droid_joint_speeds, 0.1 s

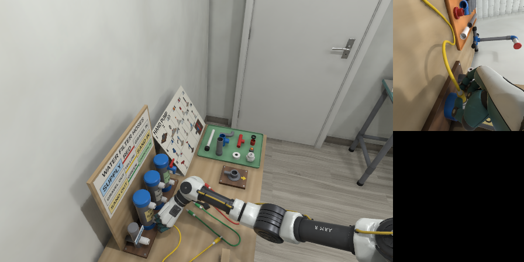R joints 47 18 47 60 -68 -124, 677 -294 50, 66 -2 -75, 2 100 0, 1, tips 16 35 105, 19 57 108, 7 45 62, -10 43 55, -22 42 50. Torso joints 341. Base. Camera 391 144 1001, 20 -72 -67, -96 -27 -1

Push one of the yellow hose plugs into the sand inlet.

[0.15, -0.02, -0.28, 0.01, 0.04, -0.13, 1.00, 0.000, 0.000, 0.000, -0.004, 0.010, 0.010, 0.000, 0.000, 0.000, 0.000, 0.000, 0.000, 0.000, 0.000, 0.000, 0.000, 0.000, 0.000, 0.00]
